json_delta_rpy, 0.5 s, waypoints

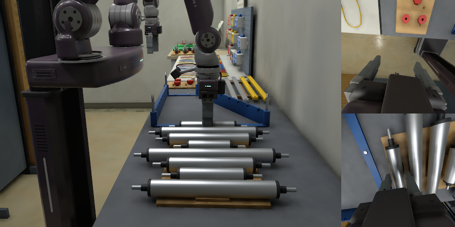R 402 -155 42, -1 0 -100, 12 -99 0, 40. L 68 547 170, 0 0 -100, 0 -100 0, 94. Base. Camera 489 -1042 325, -20 94 -28, 98 20 -3

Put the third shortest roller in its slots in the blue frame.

{"right": {"position": {"x": 0.5, "y": -0.6, "z": -12.3}, "rotation": {"roll": 0.1, "pitch": -0.2, "yaw": -0.8}}, "left": {"position": {"x": -0.4, "y": 0.1, "z": -0.1}, "rotation": {"roll": 0.1, "pitch": 0.0, "yaw": 0.0}}, "base": {"forward": 0.4, "left": 0.8, "turn_left": 0.0}}
